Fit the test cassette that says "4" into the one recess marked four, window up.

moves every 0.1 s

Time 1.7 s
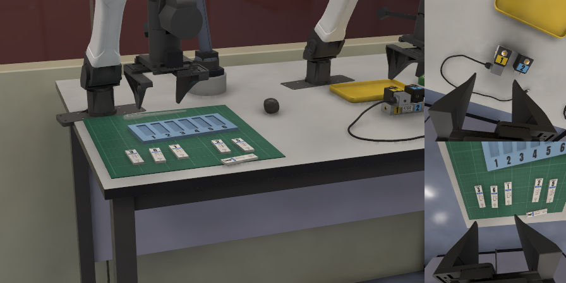C520 R473598563501600501590499544075 L604602629499600500589501545075

R500500500500500500460
R507503498499495499460
R518507494498488497470
R527510492498480495500
R533512492497472493500
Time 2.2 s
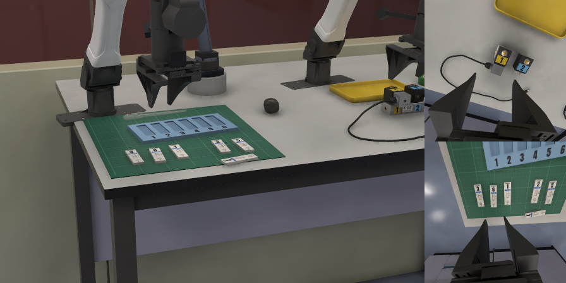C520 R474598563501600501588499548034 L604602629499600500589501545075

R537513492497468492500
R536514492497466492500
R535512492496465492500
R534511492496465492500
R534512493496466492500
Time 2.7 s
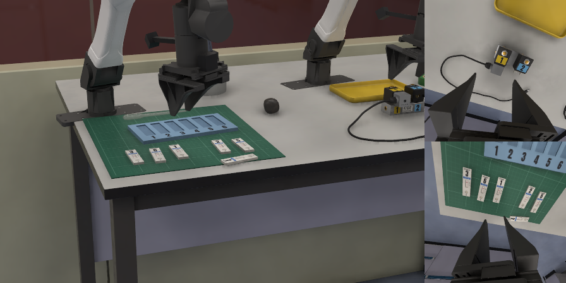C520 R485602563508600500566495575034 L604602629499600500589501545075

R534512493496466492500
R534512493497466492500
R534513493497466492500
R534514494497466492500
R534514494496466492500
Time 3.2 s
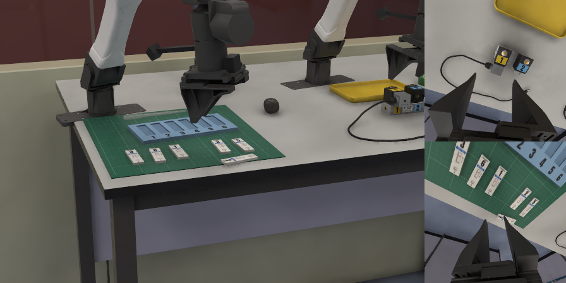C520 R493605562514599501537494593034 L604602629499600500589501545075

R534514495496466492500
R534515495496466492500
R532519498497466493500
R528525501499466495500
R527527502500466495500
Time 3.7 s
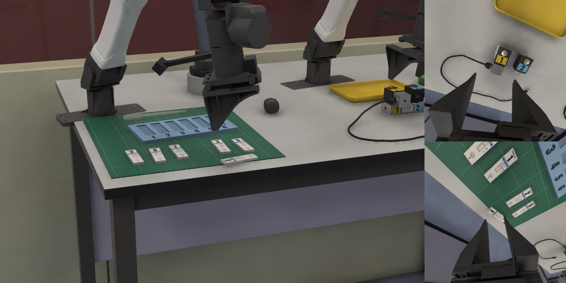C520 R502608562520598503505496600034 L604602629499600500589501545075

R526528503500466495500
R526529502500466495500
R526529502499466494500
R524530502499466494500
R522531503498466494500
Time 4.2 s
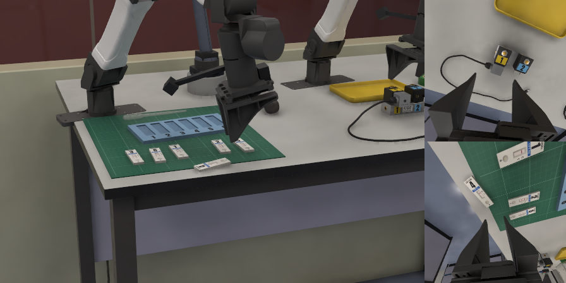C520 R509614562523597508473499596034 L604602629499600500589501545075

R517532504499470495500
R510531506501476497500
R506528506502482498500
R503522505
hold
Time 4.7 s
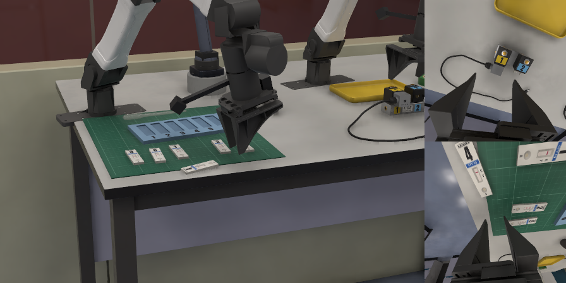C520 R511620563523596512453500588034 L604602629499600500589501545075

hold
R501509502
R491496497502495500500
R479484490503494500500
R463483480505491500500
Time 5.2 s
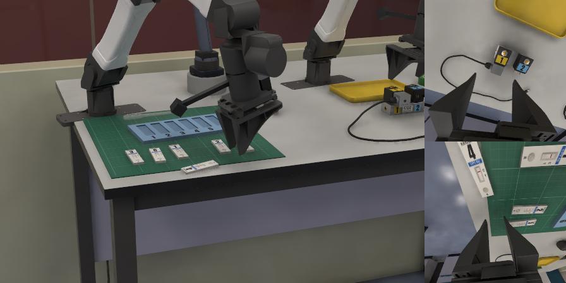C520 R510620563523596514449500586034 L604602629499600500589501545075

R449487471506489501500
R446497469506490501500
R450511476506492501500
R465522487505494501500
R482526493504496500500
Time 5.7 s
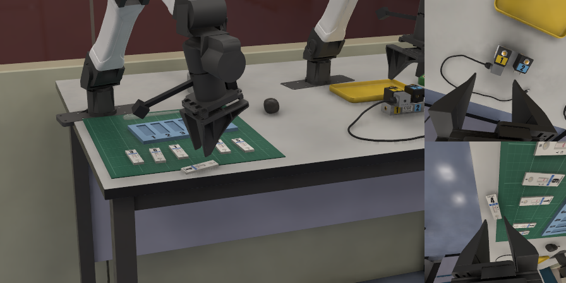C520 R494617552522596517446498584034 L604602629499600500589501545075

R492525499
hold
hold
hold
R509510497500497499500
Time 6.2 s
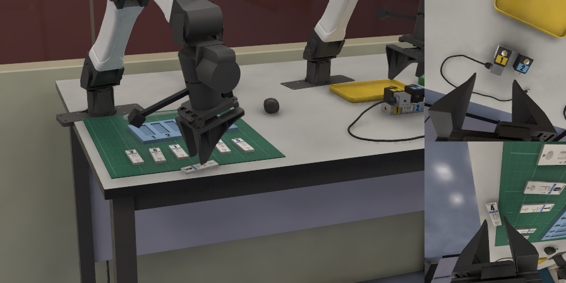C520 R493620552522596518445497583034 L604602629499600500589501545075

R513511496500497498500
R511517499501496499500
R508522503503496500500
R506521504503497500500
R505518505
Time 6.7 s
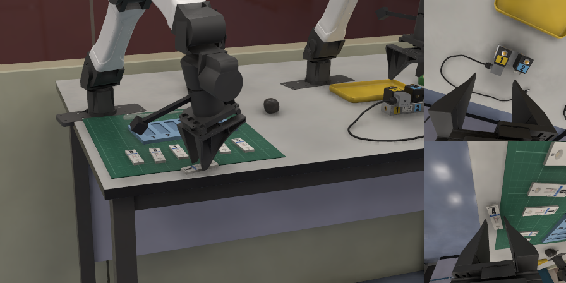C520 R494624552521596520443496582034 L604602629499600500589501545075

R502513503502498501500
R501508502502499501500
R500507502
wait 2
R501503500501500500466
R501501499500500500500
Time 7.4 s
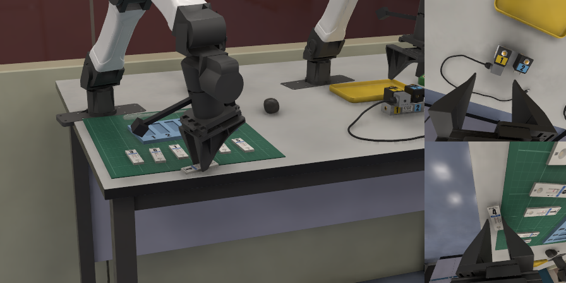C520 R494624552521596520443495582019 L604602629499600500589501545075

R501500499
hold
R502500499
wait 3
R500492506501506500500
R499485513502512501500
R500480514499519500500
R501476515496525498500
R502473519493529497500
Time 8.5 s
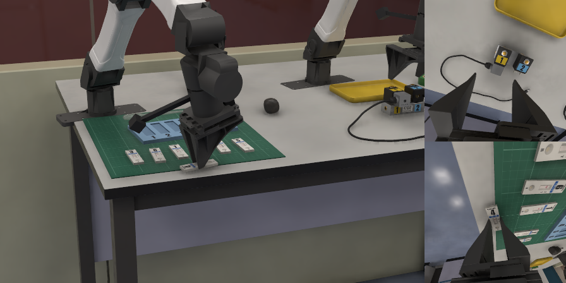C520 R493623554521596520449493586019 L604602629499600500589501545075

R503474521491532496500
R502478523491535496500
R500484526492536496500
R499488527493537497500
R499490528493538497500
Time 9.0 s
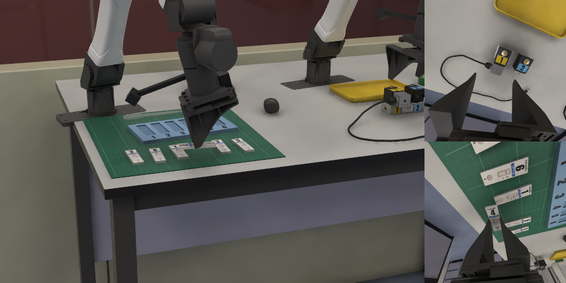C520 R492617564527596507480499598019 L604602629499600500589501545075

R499491527494538497500
R499491527494537496500
R498492528494537496500
R497493528494537496500
R497494529494537496500
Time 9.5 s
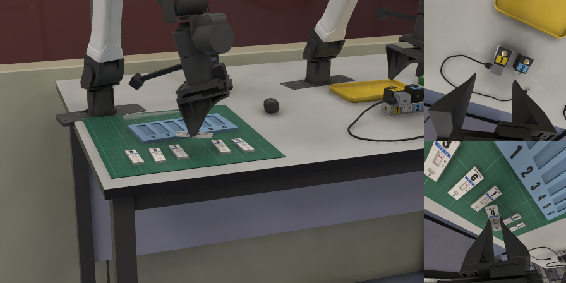C520 R490615576528596493515502599019 L604602629499600500589501545075

R497496530494537496500
R496497530495537496500
R495498531495537497500
R494499531495537497500
R493500532495537497500
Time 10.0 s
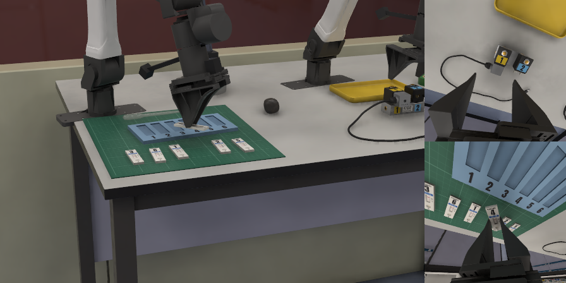C520 R488615587525595481547505588019 L604602629499600500589501545075

R489502534496537499500
R486504536496538500500
R485505536496538500500
R486506535496538500500
R486507535496537500500
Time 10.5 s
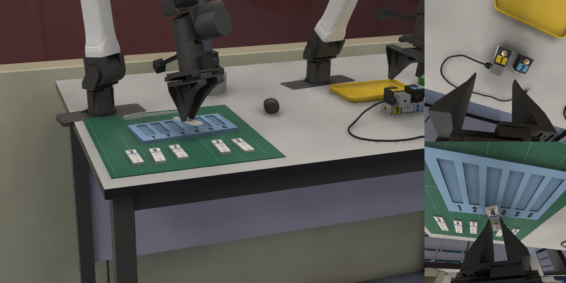C520 R486616599517594471573508568019 L604602629499600500589501545075

R487508533496534500500
R488508528496528500500
R490507522
R491505515
hold
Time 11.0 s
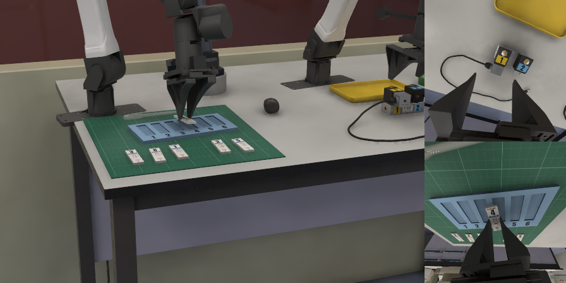C520 R484619609509594466588509547019 L604602629499600500589501545075

hold
hold
R504502500499503498500
R511505499498503497500
R510509500
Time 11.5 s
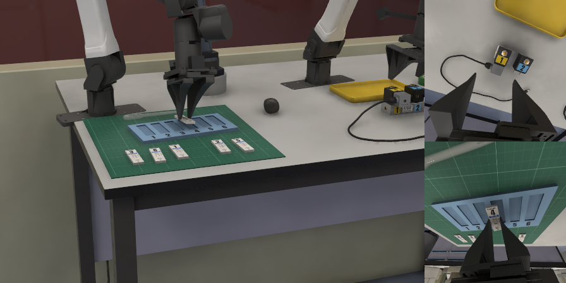C520 R484619610508593465590508543019 L604602629499600500589501545075

R507512501499501498500
R503514501499501500500
R499514502500501501500
R501509506502501501500
R505503509504500499500
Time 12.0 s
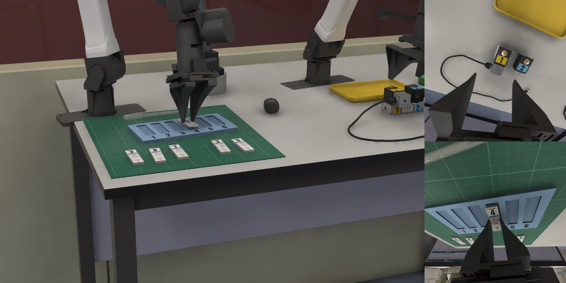C520 R486621610509593464590507543019 L604602629499600500589501545075

R505502509505499497500
R505503509506498494500
R504503509507497491500
R503504508507497490500
R499507507507498492500
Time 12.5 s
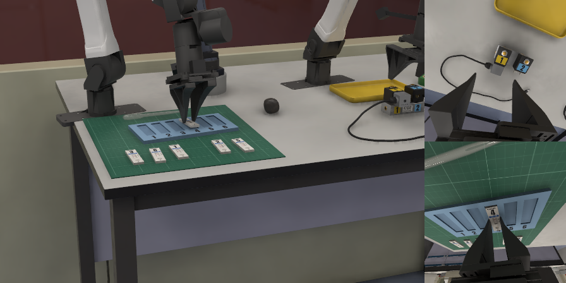C520 R486621611514593467590501543019 L604602629499600500589501545075

R496511506508499496500
R495512506
hold
R495512506505499501500
hold
hold
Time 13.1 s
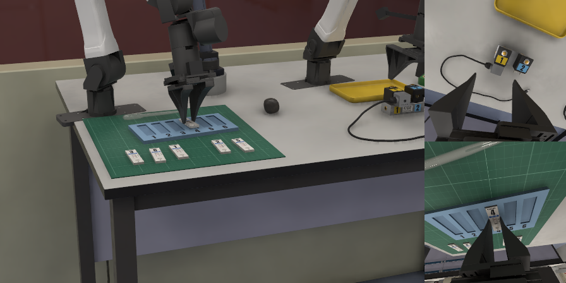C520 R486622611517594471590497543019 L604602629499600500589501545075

R499504503502500500500
R501497500500500499510
R502496500499500499506
hold
hold
R498496500
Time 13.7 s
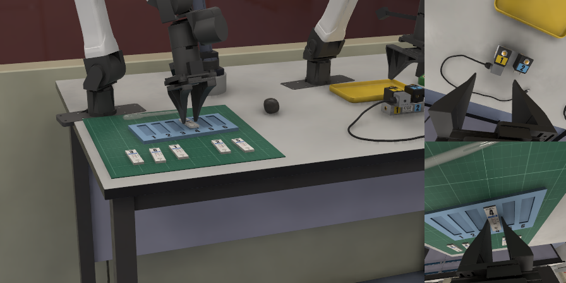C520 R487621611518594471590496544025 L604602629499600500589501545075

R494490502501501502500
R489483504502501504525
R485470505502501505500
R488456505502500504500
R497444501499500500500
